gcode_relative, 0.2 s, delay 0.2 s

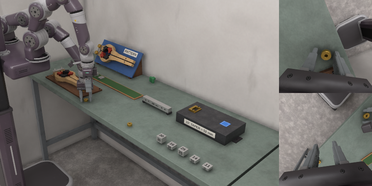R 208 -433 193, -1 1 -100, 61 79 0, 38. L 309 -236 16, 0 1 -100, -80 61 1, 44. Base. Camera -688 -1811 961, 60 66 -44, 74 -67 0

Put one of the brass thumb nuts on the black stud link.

T2 G91 G1 X0.0 Y-0.3 Z3.6 A0.0 B0.0 C0.0 S15.6
